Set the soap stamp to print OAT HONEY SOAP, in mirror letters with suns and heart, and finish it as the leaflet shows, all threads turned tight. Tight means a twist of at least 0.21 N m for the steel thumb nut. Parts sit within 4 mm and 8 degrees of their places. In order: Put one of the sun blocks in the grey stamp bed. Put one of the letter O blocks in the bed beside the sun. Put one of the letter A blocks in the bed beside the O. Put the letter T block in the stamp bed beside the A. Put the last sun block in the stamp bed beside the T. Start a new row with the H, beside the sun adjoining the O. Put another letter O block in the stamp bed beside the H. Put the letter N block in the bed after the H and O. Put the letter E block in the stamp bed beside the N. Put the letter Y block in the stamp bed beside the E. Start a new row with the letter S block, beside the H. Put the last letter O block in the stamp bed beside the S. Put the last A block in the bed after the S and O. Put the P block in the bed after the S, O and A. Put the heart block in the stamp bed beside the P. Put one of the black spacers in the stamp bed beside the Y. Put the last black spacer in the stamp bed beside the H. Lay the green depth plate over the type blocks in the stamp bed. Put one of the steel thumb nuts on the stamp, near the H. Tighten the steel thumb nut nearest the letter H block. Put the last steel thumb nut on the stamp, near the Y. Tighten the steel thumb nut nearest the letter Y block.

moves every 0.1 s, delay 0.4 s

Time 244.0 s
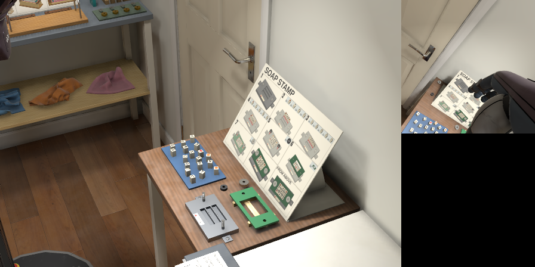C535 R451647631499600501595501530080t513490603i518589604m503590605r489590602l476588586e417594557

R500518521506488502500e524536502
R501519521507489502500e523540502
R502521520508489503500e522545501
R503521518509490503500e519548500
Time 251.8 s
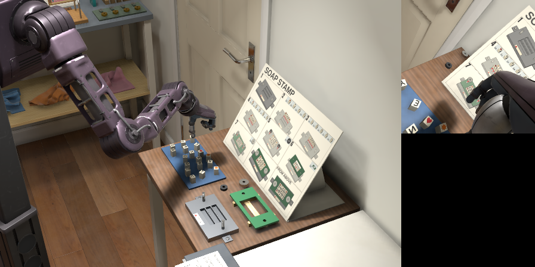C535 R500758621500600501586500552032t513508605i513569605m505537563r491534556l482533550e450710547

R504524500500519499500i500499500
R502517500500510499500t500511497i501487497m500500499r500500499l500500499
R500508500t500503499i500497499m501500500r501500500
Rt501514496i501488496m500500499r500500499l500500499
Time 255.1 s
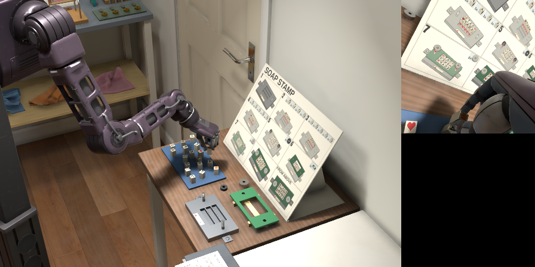C535 R505767612505600499600495497003t513527604i514549605m505537556r492533550l483534545e438719561

R507500438496485493500e499464446
R507500437495486493500e499463452
R507502439495487494500t502512497r500501499
R506508444496490495500
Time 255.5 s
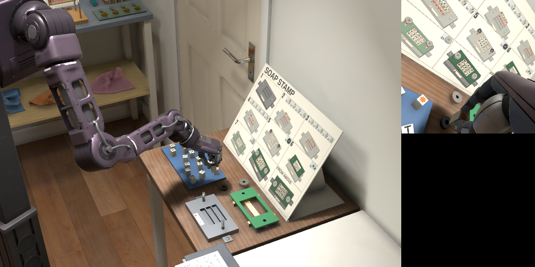C535 R507766587514599496598486516003t512527604i514549605m505537554r492534549l482534544e436712537

R506515453497492496500
R503522470498495497500
R501524487r499501499l500500499
R500516499
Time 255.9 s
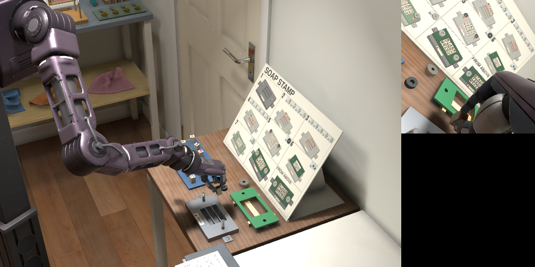C535 R510766562524597494591480535003t513527604i514549605m505538553r492535548l482535543e434699517

hold
hold
hold
R500502503500502499500
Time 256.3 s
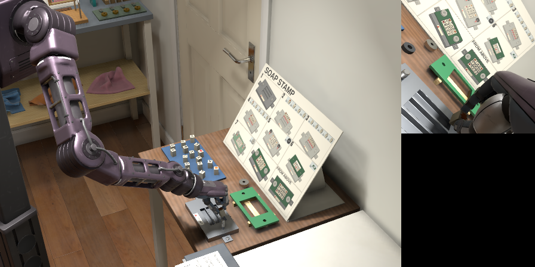C535 R511774551527596494588477541003t513527604i514549605m505538553r492536547l482535543e431698516

R502504504500503499500
R501504504
R500503502500501500500
R498502500
R497502499
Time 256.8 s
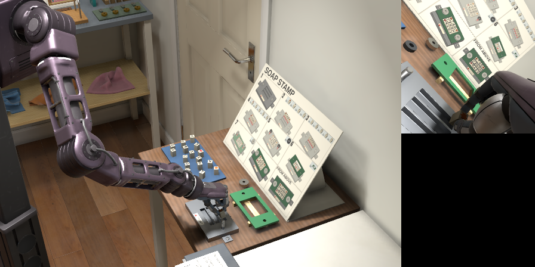C535 R511775551528596493589477540003t513527604i514549605m505538553r491536547l482535542e431700517

R499502501498501505500
R502503502496501509500
R503502502496501507500
hold
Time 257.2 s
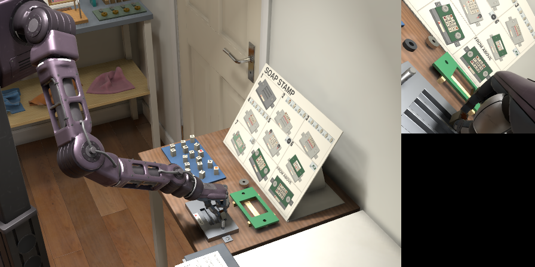C535 R512777552528596493589477538003t513527604i514549605m505538553r491536547l482535542e430702519

hold
hold
hold
Rt501506498i500494498
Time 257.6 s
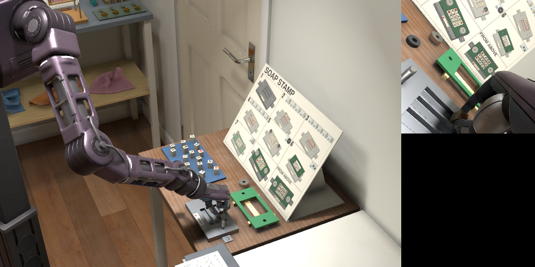C535 R512778552520597489591485538003t513527604i514549606m505538553r491536547l482535542e436699518

Rt499500500i500499500
Rt500498500i500502500
Rt500496500i500504500
Rt501495500i500506500m500500502r500500501l500500501
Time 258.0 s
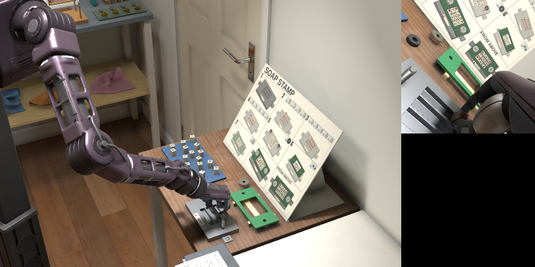C535 R512778552520597489591486538003t513527604i514549606m505538553r491536547l482535542e436699518

Rt500496500i499506500m500500503r500498505l501498504
Rt500499500i499503500m500500504r500499504l500499503
Rm500499506r500498504l501498503
R500495501m500499505r500500504l500500504
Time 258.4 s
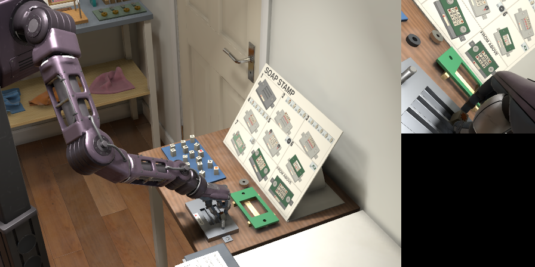C535 R512778552520597489591486538007t513525605i514551606m505538553r491536547l482535542e436699518

R500485501
R497477507500500501500m500500503
R491475518501500502500m500500502r500500502
R485480531502501502500e503494497
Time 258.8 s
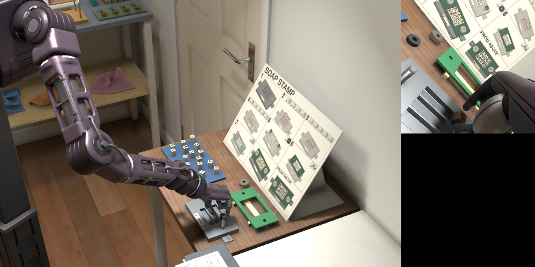C535 R512778552520597489591486538012t513522605i513557606m505537557r491534551l482533546e436699518

R480488544502502503500
R477496552503503504500
R476500555504504505500
R476500555504504506500
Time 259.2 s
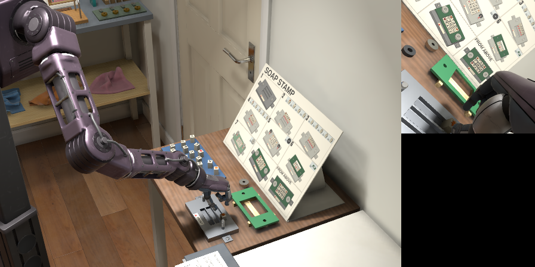C535 R511771554519598490592486538011t513522605i513556606m505537562r491534555l482533549e437694514

R476500554504503506500
R476500553504503505500
R476500554503503505500e497524533
R477502552503503505500e497523535
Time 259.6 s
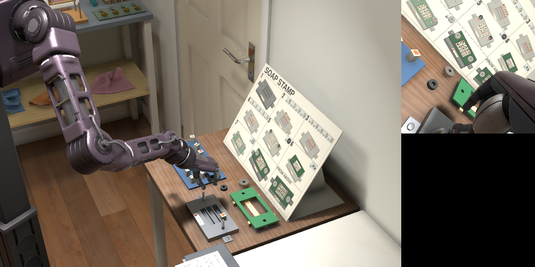C535 R502768573514599493594489533011t513522605i513556606m505537562r491534555l482533549e436700519

R479506546502503504500e495520534
R484513535502502503500
R491518520
R496517508
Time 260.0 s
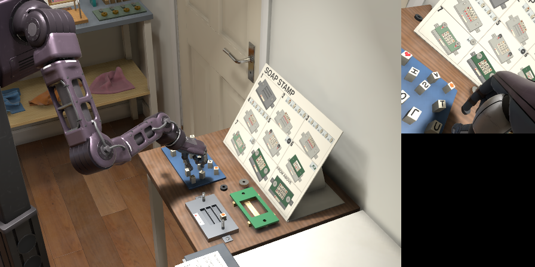C535 R493768595506600498596495528011t513522605i513556606m505537562r491534555l482533549e435710532

R498509502
hold
hold
hold
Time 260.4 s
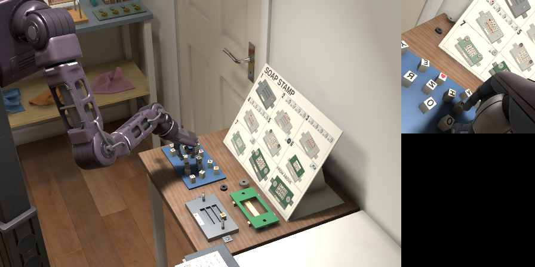C535 R487773609502600500597498526011t513522605i513556606m505537562r491534555l482533549e433716543

R500506501
R500511501
R500511501
R499507501
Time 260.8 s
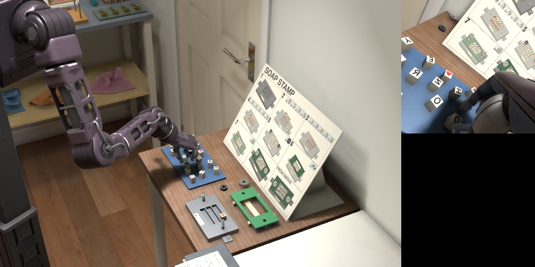C535 R487775610502600500597498526011t513522605i513556606m505537562r491534555l482533549e432717545

hold
hold
hold
Rt499505500i500494500l501499501
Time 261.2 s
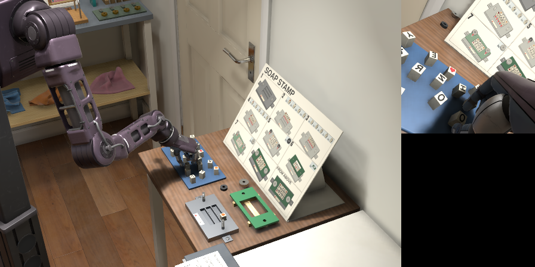C535 R487779610502600500597498526011t513522605i513556606m505537562r491534555l482533549e432718546

hold
Rt500505500i501493500
Rt500505500i501493500
Rt500502499i500497499
Rt501506498i501493497m500500499r500500499l500500499
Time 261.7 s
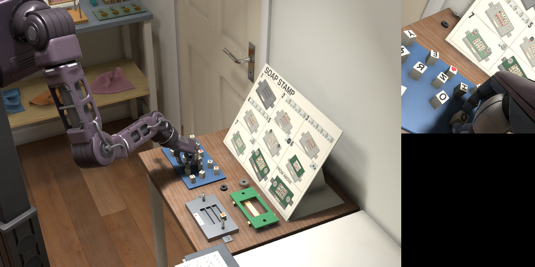C535 R487779610502600500597498526008t513524605i513554606m505537562r491534556l482533550e431718546

Rt501511496i502489495m500500497r500500497l500500498
Rt501513496i502488496
R499494500m500500497l501500498
R499483500m500500497r500500498l501501498
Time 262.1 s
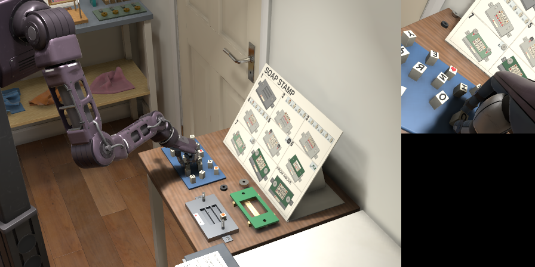C535 R487779610502600500597498526004t512526605i513550606m505537562r491534556l482532550e431718546

R503472493t502512496r500500498
R508467481499499498500m500500497r500500498l500500498
R515472465499497495500
R520485451498496493500i502488495m500500498r500500498l500500498
